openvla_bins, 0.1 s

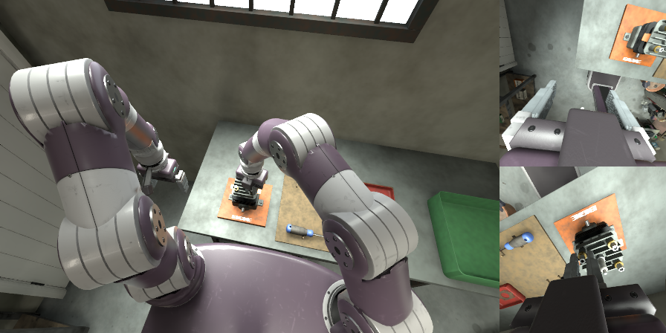R 7 81 838, 0 55 84, -91 -35 23, 17. L -251 59 724, 0 56 83, 98 17 -11, 94. Base. Camera 1722, 0 -55 -84

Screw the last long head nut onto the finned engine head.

128 128 128 128 128 128 46 128 128 128 128 128 128 255 128 128 128
